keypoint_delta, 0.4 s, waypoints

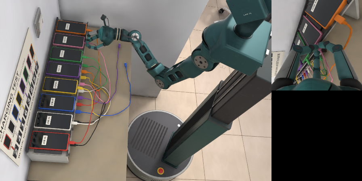R -67 1081 851, -80 60 0, 60 80 -1, 3, tips 0 -3 147, 12 7 152, -11 6 152. Base. Camera 1228, 15 87 47, 99 -17 0

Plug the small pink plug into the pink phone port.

R500507501495489498488484498t500500500i486492492m515492491 B500500500
